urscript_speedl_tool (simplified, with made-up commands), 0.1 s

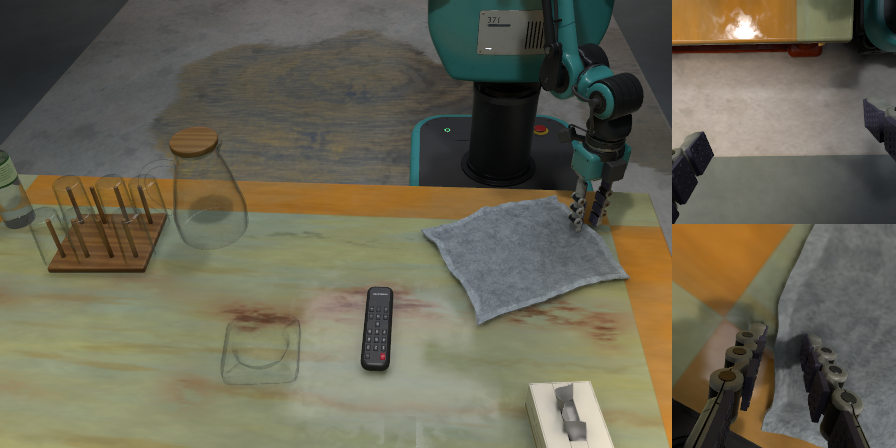R 416 816 957, 0 100 0, -94 0 -33, 30. L 672 573 930, -26 96 -2, -7 0 100, 116. Camera 845, -4 64 77, 100 7 0

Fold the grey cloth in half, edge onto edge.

right: speedl(in_tool([-0.001, 0.004, -0.014, 0.00, 0.00, 0.00]), a=5)
right: rq_move(189)
left: speedl(in_tool([0.000, 0.000, 0.000, 0.00, 0.00, 0.00]), a=5)
left: rq_move(0)
